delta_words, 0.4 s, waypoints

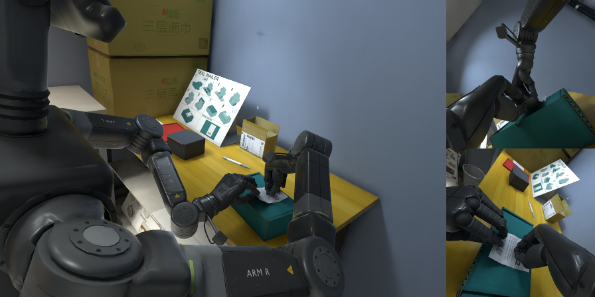R 189 462 694, 0 100 1, -34 0 94, 0, tips 15 41 124, 21 51 125, 4 49 125, -12 51 121, -28 53 109. L 134 452 665, 71 42 56, -33 91 -25, 0, tips 15 -39 123, 21 -50 125, 4 -51 125, -13 -48 121, -27 -49 110. Base. Camera 549, 4 43 90, 100 -10 0

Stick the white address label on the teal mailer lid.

R down 11 tipaway 0t502516494i499491497m500496498r500501500l500500500 L right 0t501487495i499507497m500504498r501502498l500500500 B500500500
